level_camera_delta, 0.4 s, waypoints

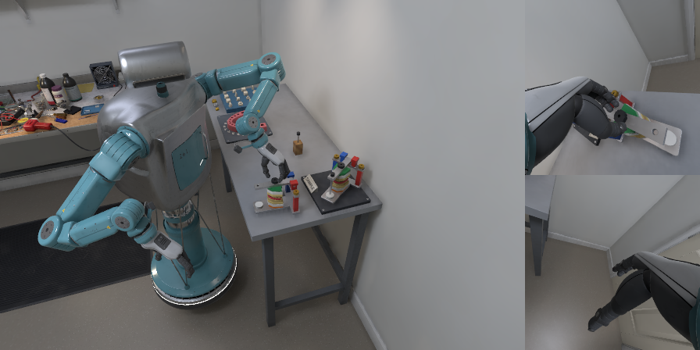R -302 851 593, -8 100 4, 92 9 -39, 96, tips 15 -12 123, 21 106 124, 4 106 125. L 14 809 941, 0 100 0, -91 0 41, 33, tips 15 -23 124, 24 -70 125, 6 -71 125. Base. Camera 963, -2 65 76, 100 4 0

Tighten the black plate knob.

R500500500 L500500499500396500500t499500500i500500500m501501500 B500500500
